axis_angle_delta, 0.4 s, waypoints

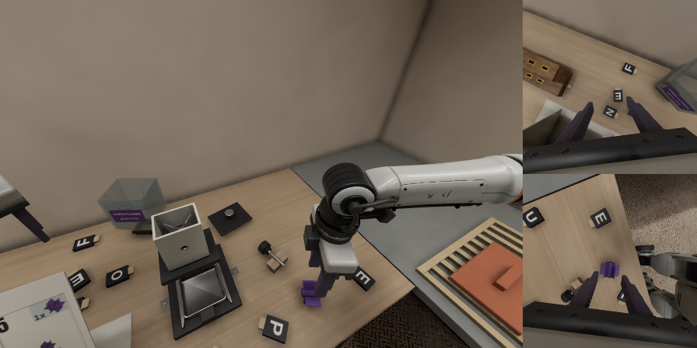R 354 -181 109, 0 0 -100, -98 21 0, 54. L 474 425 198, 20 22 -95, 74 -67 0, 78. Base. Camera 156 -16 561, 79 -15 -59, -19 -98 0

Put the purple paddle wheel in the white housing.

right position: 0.1 0.0 -6.1; rotation: -0.46 0.68 0.58 0.9
left position: 0.0 0.0 0.0
base: 0.0 0.0 0.0
